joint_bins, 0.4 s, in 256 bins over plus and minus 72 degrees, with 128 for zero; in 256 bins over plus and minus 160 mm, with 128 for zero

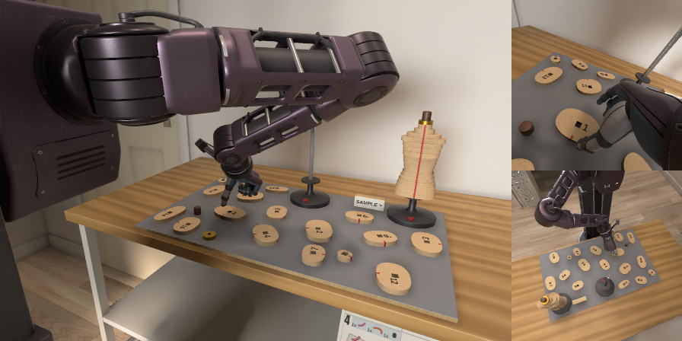R joints 95 47 -131 135 17 -64 138, 424 -98 63, 9 36 -93, 97 -25 0, 45, tips 13 0 104, 13 79 105, 5 36 63, -8 34 56, -18 33 50. Torso joints 666. Base. Camera -207 -421 360, 87 37 -31, 39 -92 -1

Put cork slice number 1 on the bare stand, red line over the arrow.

127 127 128 127 128 127 129 142 128 128 128 128 128 128 128 128 128 128 128 128 128 128 128 128 128 128 128
